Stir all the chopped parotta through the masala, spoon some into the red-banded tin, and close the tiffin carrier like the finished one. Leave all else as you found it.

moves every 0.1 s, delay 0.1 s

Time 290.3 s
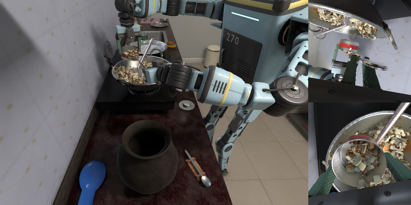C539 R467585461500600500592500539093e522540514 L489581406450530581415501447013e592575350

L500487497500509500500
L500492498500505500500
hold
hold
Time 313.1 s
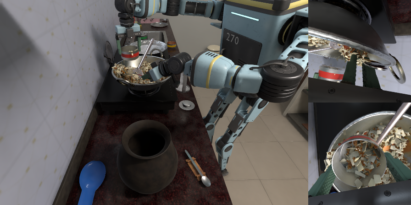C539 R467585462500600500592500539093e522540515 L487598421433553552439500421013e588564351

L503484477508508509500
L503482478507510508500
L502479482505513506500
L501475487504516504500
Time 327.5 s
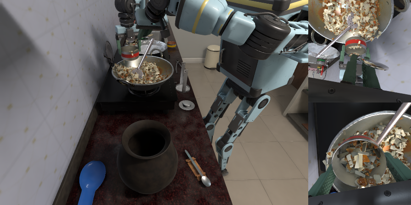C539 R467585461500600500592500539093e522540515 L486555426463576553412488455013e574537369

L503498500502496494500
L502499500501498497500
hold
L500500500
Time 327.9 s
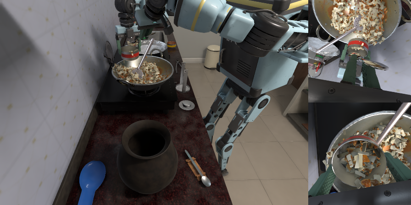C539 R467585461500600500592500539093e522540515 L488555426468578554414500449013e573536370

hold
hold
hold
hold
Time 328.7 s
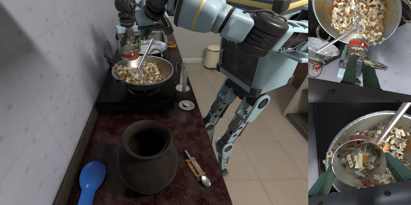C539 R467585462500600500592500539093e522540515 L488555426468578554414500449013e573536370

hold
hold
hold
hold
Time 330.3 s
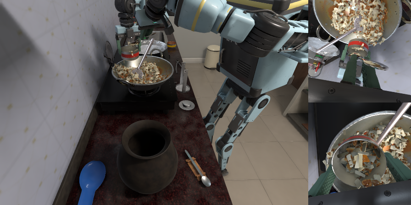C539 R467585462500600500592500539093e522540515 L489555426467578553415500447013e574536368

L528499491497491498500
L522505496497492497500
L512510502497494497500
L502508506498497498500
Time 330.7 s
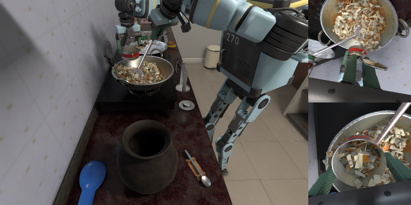C539 R467585461500600500592500539093e522540515 L500555423463581545423500437013e581534359

L495503507
L492501507500500500500
L492500507
L491500507
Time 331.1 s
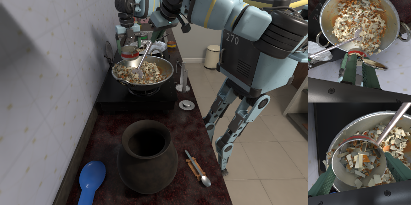C539 R467585462500600500592500539093e522540515 L498558426463583543424500434013e580533361

L490500508
L489502509
L490502508
L492500504501501501500
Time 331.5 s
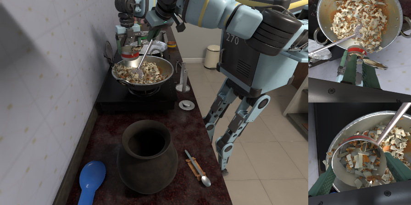C539 R467585462500600500592500539093e522540515 L494558429463583543424500434013e576533366

L493497499503503502500
L494494490504506504500
L495492481504508504500
L496493473502510501500
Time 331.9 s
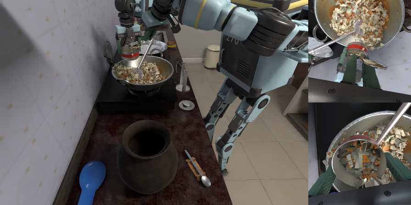C539 R467585462500600500592500539093e522540515 L491557429463580547421500438013e575535367

L496496469499511499500
L495497468498511499500
L496500471498510499500
L497508482497507499500
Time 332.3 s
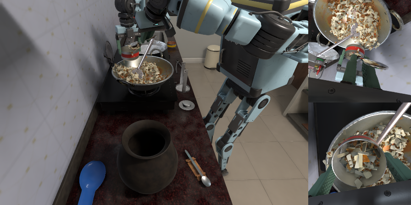C539 R467585461500600500592500539093e522540515 L489555415471580553412500452013e575536367

L496515494496502499500
L496512503497500499500
L496505510
L496500512
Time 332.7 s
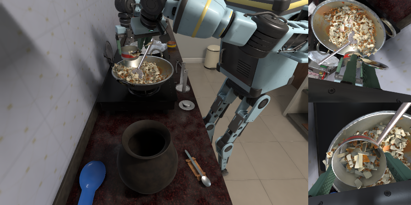C539 R467585461500600500592500539093e522540515 L487559411476583551410500457013e573537370

L496497510
L497495510
L497494509
L496495510
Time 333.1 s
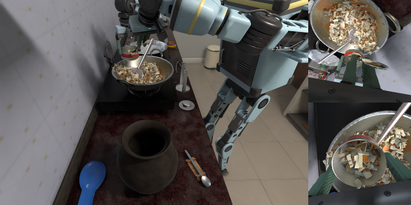C539 R467585462500600500592500539093e522540515 L486559416476583551410500457013e571536374

L496498512
L495501513
L495501513
L495502511
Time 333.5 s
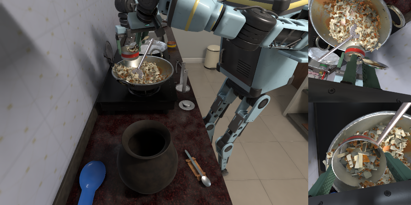C539 R467585462500600500592500539093e522540515 L484558421476583551409500457013e569535379

L495502510
L496500506503501501500
L497497500506502502500
L499495488508502504500
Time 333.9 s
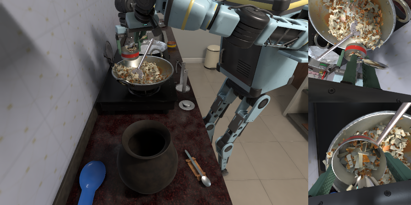C539 R467585462500600500592500539093e522540515 L482558425476582552409500458013e568535383

L503493477509502504500
L507494465506501502500
L509496460503501501500
L508497466
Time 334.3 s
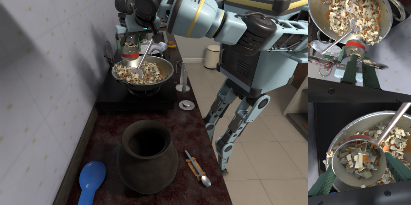C539 R467585461500600500592500539093e522540515 L483556416474575561408500460013e570538375

L506498478
L503499490
hold
hold
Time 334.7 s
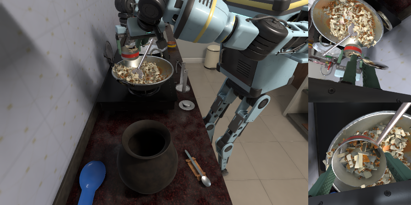C539 R467585461500600500592500539093e522540515 L486555405474574562408500461013e573538369

hold
hold
hold
hold
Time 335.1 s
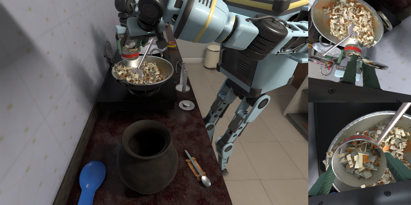C539 R467585462500600500592500539093e522540515 L486555405474574562408500461013e573538369

hold
L499500508498500499500
L499501517495500498500
L499502522494500498500
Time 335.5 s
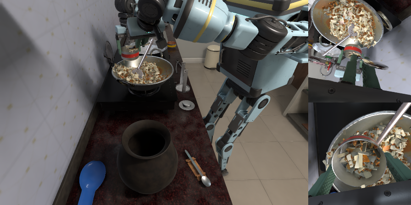C539 R467585461500600500592500539093e522540515 L485555406474575561408500461013e573538370

L499504521494500498500
L499507513496500498500
L499510505
L500514499
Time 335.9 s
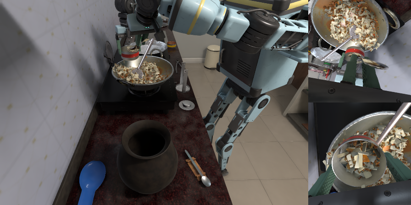C539 R467585462500600500592500539093e522540515 L485557415477581554408500461013e570536376

L501515497
L503515495
L504514495500501501500
L505511495497503503500
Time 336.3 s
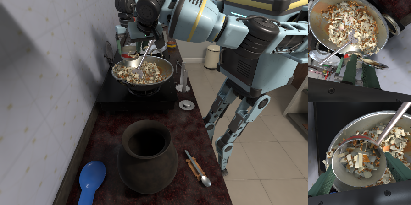C539 R467585461500600500592500539093e522540515 L485564413477581554408500461013e571540373

L506507497494506505500
L508505498490509508500e507495489
L510505499487511510500e509494487
L511503498485513512500
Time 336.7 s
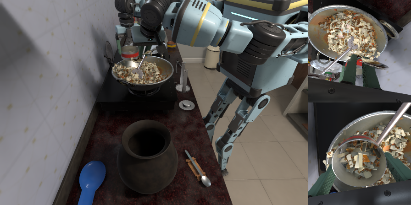C539 R467585461500600500592500539093e522540515 L488568412475584549405490469013e574541368

L512505498485514512500
L510504498487513511500
L508503499489511509500
L506502499492507506500
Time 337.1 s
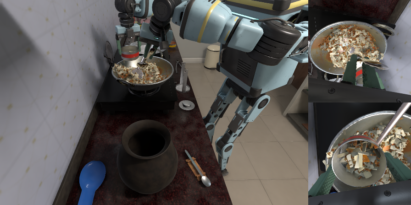C539 R467585461500600500592500539093e522540514 L492570411468588534405468493013e578539362

L504501499495504504500
L502500500497502502500
L500495500
L500470500
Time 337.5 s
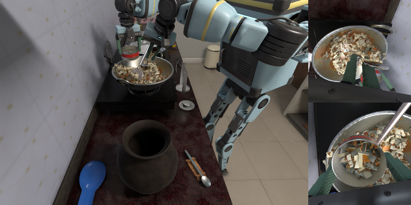C539 R467585461500600500592500539093e522540514 L494571411464589528408462504013e580538360

L500454500
L500492501
L500537501
L500512499
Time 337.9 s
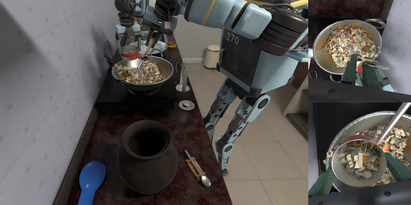C539 R467585462500600500592500539093e522540514 L494561411464589528408462504013e579533362

L500465499
L501489501
L502541502
L500542499
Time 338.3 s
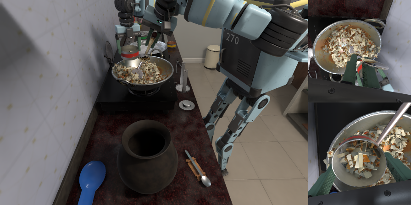C539 R467584462500600500592500539093e522540514 L494560411464589528408461504013e579533362

L499511498
hold
hold
hold
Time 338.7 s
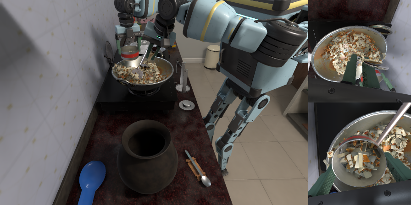C539 R467585461500600500592500539093e522540514 L494570411464589528408462503013e579539360

L499500499
hold
hold
hold
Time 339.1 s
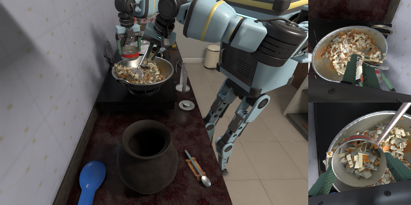C539 R467585461500600500592500539093e522540514 L494571411465589528407462504013e579539360

hold
hold
hold
hold
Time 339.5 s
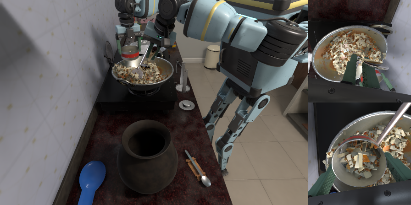C539 R467585462500600500592500539093e522540514 L494570411465589528408462504013e579539360

hold
hold
hold
hold
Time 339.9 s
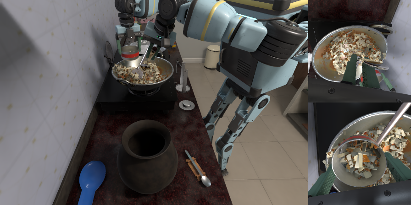C539 R467585462500600500592500539093e522540514 L494570411465589528408462504013e579539360

hold
hold
hold
hold
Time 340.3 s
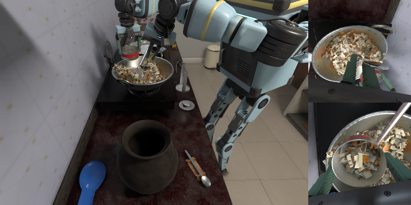C539 R467585461500600500592500539093e522540514 L494571411465589528408462504013e579539360

hold
hold
hold
hold
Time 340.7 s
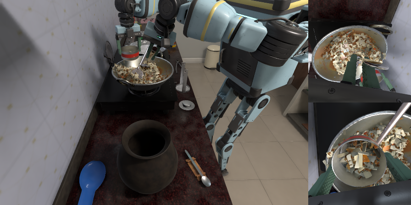C539 R467585461500600500592500539093e522540514 L494571411465589528408462504013e579539360

hold
hold
hold
hold
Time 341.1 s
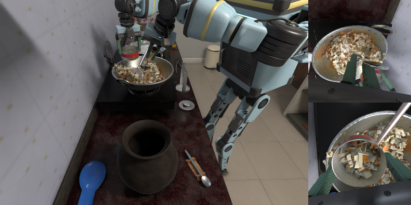C539 R467585461500600500592500539093e522540514 L494571411465589528408462504013e579539360

hold
hold
hold
hold
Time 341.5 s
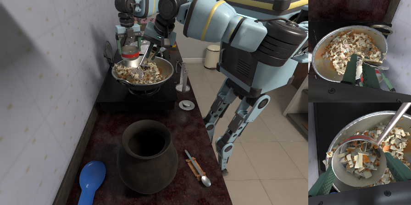C539 R467585462500600500592500539093e522540514 L494571411465589528408462504013e579539360

hold
hold
hold
hold
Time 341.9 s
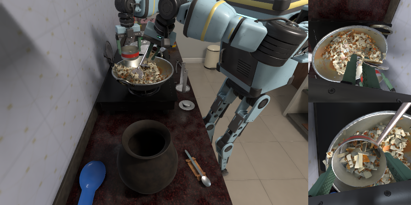C539 R467585462500600500592500539093e522540514 L494571411465589528408462504013e579539360

hold
hold
hold
hold
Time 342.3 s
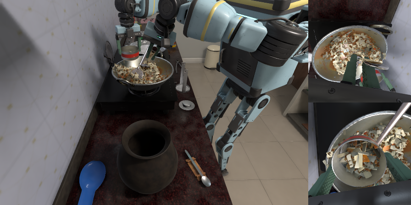C539 R467585462500600500592500539093e522540514 L494571411465589528408462504013e579539360

hold
hold
hold
hold
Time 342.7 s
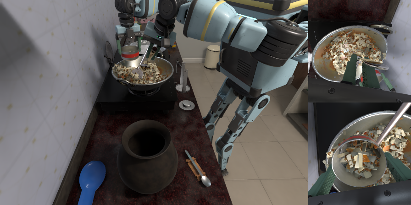C539 R467585462500600500592500539093e522540514 L494571411465589528408462504013e579539360

hold
hold
hold
hold
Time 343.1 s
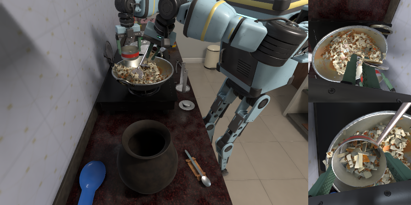C539 R467585461500600500592500539093e522540514 L494571411465589528408462504013e579539360

hold
hold
hold
hold
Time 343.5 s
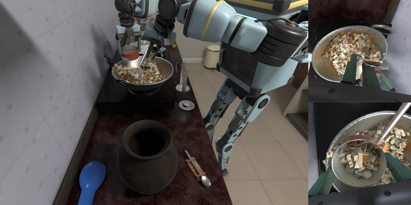C539 R467585461500600500592500539093e522540514 L494571411465589528408462504013e579539360

hold
hold
hold
hold
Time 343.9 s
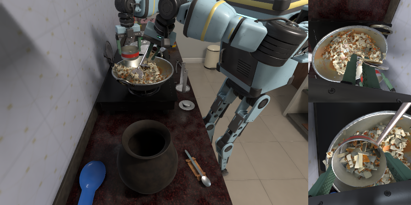C539 R467585461500600500592500539093e522540514 L494571411465589528408462504013e579539360

hold
hold
hold
hold
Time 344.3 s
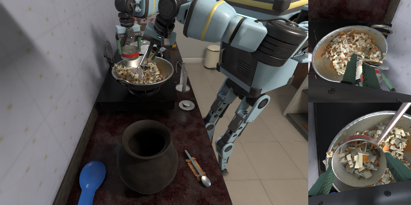C539 R467585461500600500592500539093e522540514 L494571411465589528408462504013e579539360

hold
hold
hold
hold
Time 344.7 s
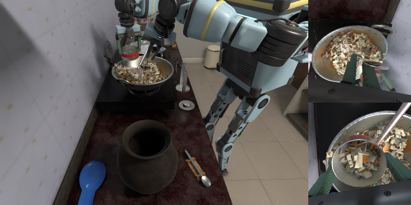C539 R467585461500600500592500539093e522540514 L494571411465589528408462504013e579539360

hold
hold
hold
hold
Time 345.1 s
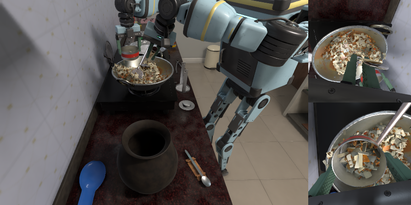C539 R467585462500600500592500539093e522540514 L494571411465589528408462504013e579539360

hold
hold
hold
hold
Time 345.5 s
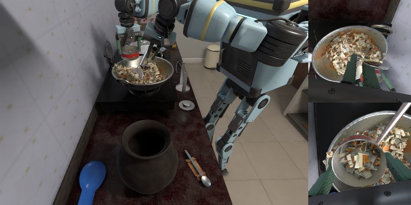C539 R467585462500600500592500539093e522540514 L494571411465589528408462504013e579539360

hold
hold
hold
hold
